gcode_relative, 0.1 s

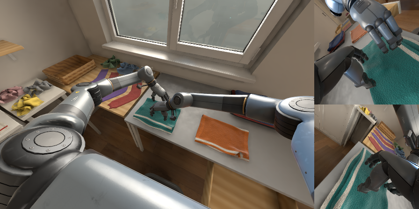R 468 157 816, -1 4 -100, 9 100 4, 70, tips 17 3 124, 27 90 125, 6 90 125, -16 90 121. L 586 200 810, -2 -2 -100, 10 99 -2, 70, tips 17 -3 124, 27 -90 125, 6 -90 125, -16 -90 121. Base. Head 22 50. Camera 122 29 1372, 60 24 -77, 37 -93 0

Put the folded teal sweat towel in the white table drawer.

T1 G91 G1 X2.2 Y6.3 Z-2.8 A0.0 B0.0 C0.0 S70.2
T2 G91 G1 X-0.8 Y-6.8 Z-2.3 A0.0 B0.0 C0.0 S69.7
